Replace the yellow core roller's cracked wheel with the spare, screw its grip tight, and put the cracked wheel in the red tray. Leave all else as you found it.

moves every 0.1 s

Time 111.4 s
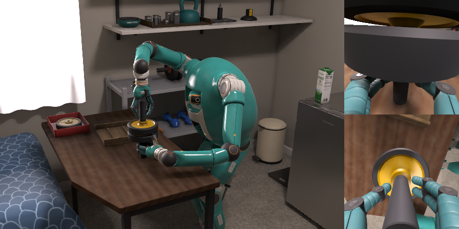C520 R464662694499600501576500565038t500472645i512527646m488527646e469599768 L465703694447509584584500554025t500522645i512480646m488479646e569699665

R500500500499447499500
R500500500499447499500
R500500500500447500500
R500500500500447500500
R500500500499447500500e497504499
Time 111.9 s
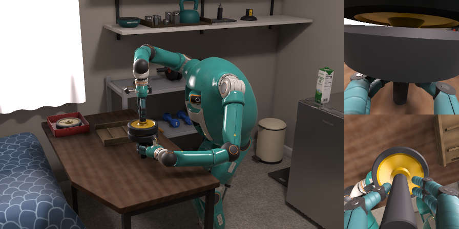C520 R464662694500600501477499597038t500472646i512527646m488527646e466603769 L465703694447509584584500554025t500522645i512480646m488479646e569699665

R499501500499448500500
R500500500499448499500
R500500500500448499500
R500500500499447500500
R500501500499447500500
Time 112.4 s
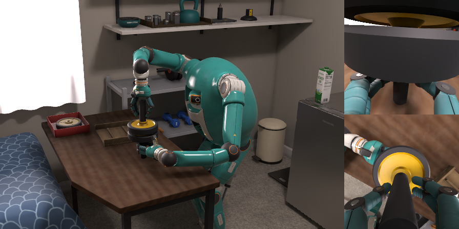C520 R464662694500600500406500534038t500472646i512527646m488527646e464607769 L465703694447509584584500554025t500522645i512480646m488479646e569699665

R500500500500447500500
R500500499500447500500e500504499
R500500499499448499500
R500500500499448499500t500505500i500496501m500497501
R499500501499447500500i500490501m500489501
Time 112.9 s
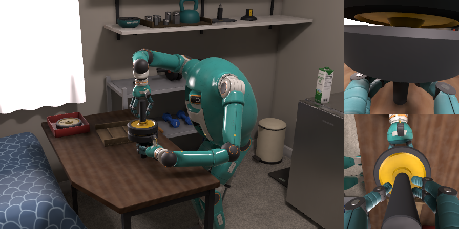C520 R464662694500600500420500440034t500474646i512526647m488526647e463610769 L465703694447509584584500554025t500522645i512480646m488479646e569699664

R500500500499448500500t500505500i500490500m500490500
R500500500500456500500t500505500i500494500m500494500
R500501500500469500500t500501500i500497499
R500501500500495500500t500509497i500491497m500494498
R500501500500521500500t500517493i500485494m500488495e501495501
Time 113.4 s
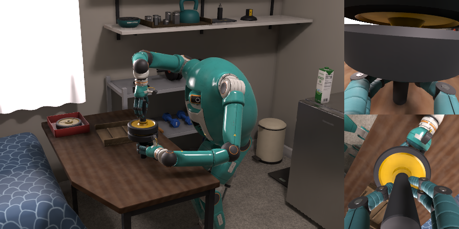C520 R464662694500600500455500410024t500478645i512520647m488518647e463611769 L465703694447509584584500554025t500522645i512480646m488479646e569699664

R500500500501540500500t500519492i500483494m500486495
R500500500501551500500
R500500500501554500500t500513495i500488496m500491497
R500500500501555500500t500512496
R500500500501555501500
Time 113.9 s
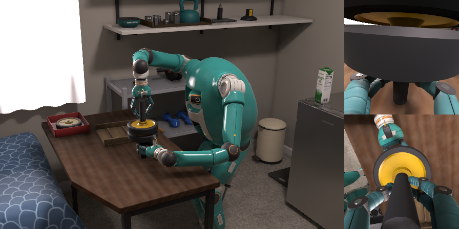C520 R464662694500600501401500485023t500479645i512520647m488517646e464609769 L465703694447509584584500554025t500522645i512480646m488479646e569699665

R500500500501556501500
R500500500500556500500
R499500500500556500500e503490501
R499500500501556500500
R500500500501556501500
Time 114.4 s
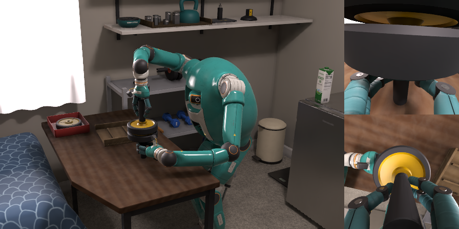C520 R464662694500600500437500578023t500479645i512520647m488517646e465605769 L465703694447509584584500554025t500522645i512479646m488479646e569699665

R500500500501555501500
R499500500501556500500
R500500500501555500500
R500500500501555501500
R500500500501556501500
